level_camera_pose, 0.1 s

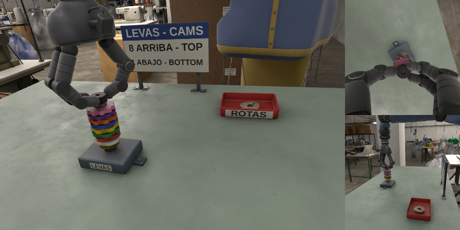R -154 173 421, 0 100 -1, -74 0 -67, 21, tips 0 -23 158, 15 19 160, -15 23 160. Camera 315, -4 46 89, 100 8 0
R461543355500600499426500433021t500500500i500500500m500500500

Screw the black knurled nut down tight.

R462543355500600499429500430020t500499500i500501500m500501500
